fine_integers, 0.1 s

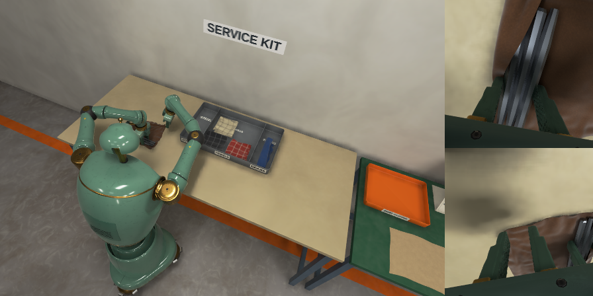R 611 33 81, -3 23 -97, -99 -13 1, 26. L 478 135 16, 0 1 -100, 100 -3 0, 41. Base. Camera -350 -621 1287, 60 17 -78, 36 -93 7
61087,3326,8117,-22397,19701,2644,2600,47788,13528,1643,-22499,-21870,-57,4075,0,0,0

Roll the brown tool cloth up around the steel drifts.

61082,3320,8129,-22396,19700,2644,2600,48195,13514,1927,-22516,-21877,-108,3111,10,-3,-2
